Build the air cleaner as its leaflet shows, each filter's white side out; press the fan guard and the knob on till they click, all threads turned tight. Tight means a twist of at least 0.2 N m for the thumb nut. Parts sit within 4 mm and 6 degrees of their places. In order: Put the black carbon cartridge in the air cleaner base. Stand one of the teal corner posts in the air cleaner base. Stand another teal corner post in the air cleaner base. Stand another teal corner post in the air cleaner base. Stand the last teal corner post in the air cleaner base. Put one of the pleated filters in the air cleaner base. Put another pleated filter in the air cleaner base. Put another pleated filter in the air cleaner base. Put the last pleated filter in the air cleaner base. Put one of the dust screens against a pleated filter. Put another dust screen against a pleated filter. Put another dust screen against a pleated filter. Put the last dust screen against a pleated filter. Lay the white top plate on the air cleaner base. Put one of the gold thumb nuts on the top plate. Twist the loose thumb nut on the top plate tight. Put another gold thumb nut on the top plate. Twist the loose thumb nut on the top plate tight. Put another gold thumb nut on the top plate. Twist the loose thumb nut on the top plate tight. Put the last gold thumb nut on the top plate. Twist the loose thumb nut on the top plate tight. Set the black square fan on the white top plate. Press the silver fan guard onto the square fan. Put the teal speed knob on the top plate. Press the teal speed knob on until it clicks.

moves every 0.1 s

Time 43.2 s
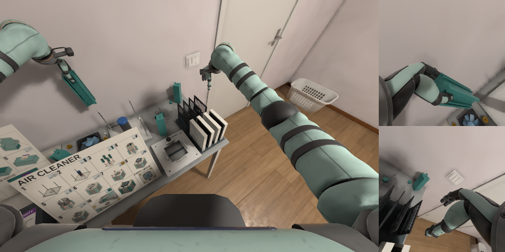C552 R522598398500600500476500597068t513499605i518580605m503579606e565569313 L374578377500600500555500417032t512483604i518439606m504438606e379544283 E500552

hold
hold
L501504498
L502511499
L503516500
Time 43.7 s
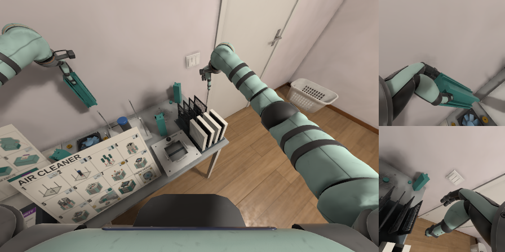C552 R521598398500600500476500597068t513499605i518580605m503579606e565569313 L374581377500600501555500417032t512483604i518439606m504438606e379545283 E500552

L503519500
L503514499
L501507498
L501501498
hold
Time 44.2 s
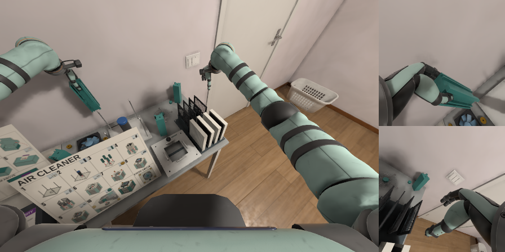C552 R521598398500600500476500597068t513499605i518580605m503579606e565569313 L374588377500600500555500417032t512483604i518439606m504438606e379548282 E500552

hold
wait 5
L501498498
hold
hold
L501499498
